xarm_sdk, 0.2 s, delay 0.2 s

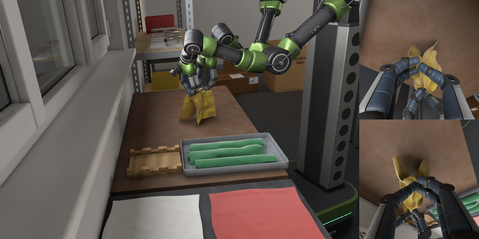R 585 -27 950, 8 6 -100, -64 77 0, 0, tips 0 -8 145, 12 4 146, -12 1 146. L 676 7 950, -10 -2 -99, 19 -98 0, 0, tips 0 6 141, 12 -7 144, -12 -7 144. Base. Camera 1187 1172 1370, -33 -86 -39, -92 39 -7
right.set_servo_cartesian([584.7, -27.3, 950.1, -180.0, 5.7, -140.2])
right.set_gripper_position(0)
right.move_thumb(0.0, -8.5, 144.5)
right.move_index(11.5, 4.3, 146.1)
right.move_middle(-11.5, 0.9, 146.0)
left.set_servo_cartesian([676.2, 7.2, 949.7, 179.8, 6.0, 11.0])
left.set_gripper_position(0)
left.move_thumb(0.0, 5.5, 140.9)
left.move_index(11.5, -7.2, 144.2)
left.move_middle(-11.5, -6.6, 144.0)
base.move(0.0, 0.0, 0.0)

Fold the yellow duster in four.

right.set_servo_cartesian([605.4, -17.4, 968.5, -180.1, 5.6, -128.4])
right.set_gripper_position(2)
right.move_thumb(0.0, 18.5, 127.5)
right.move_index(11.5, -17.4, 133.6)
right.move_middle(-11.5, -20.6, 133.0)
left.set_servo_cartesian([681.1, 35.9, 968.5, 179.8, 6.1, 24.2])
left.move_thumb(0.0, -13.5, 129.9)
left.move_index(11.5, 8.8, 136.5)
left.move_middle(-11.5, 9.7, 135.9)
base.move(0.0, -0.1, 0.0)
